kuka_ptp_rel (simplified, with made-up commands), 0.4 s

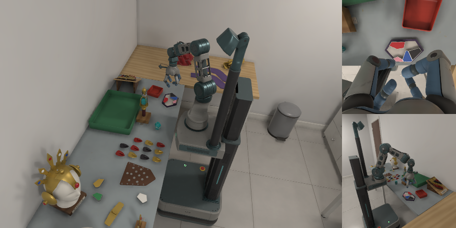R joints 96 -51 17 110 -6 60 99, 286 -381 920, -6 13 -99, -76 -64 -4, 45, tips 0 -27 157, 21 0 125, 0 37 157, -21 0 125. Torso joints 574. Base. Camera 102 1210 2034, 8 -75 -66, -98 -17 8

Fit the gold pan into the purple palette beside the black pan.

PTP_REL {A1 -3.47, A2 -20.20, A3 -29.75, A4 23.41, A5 10.02, A6 -8.81, A7 9.26}
GRIP(44.2)
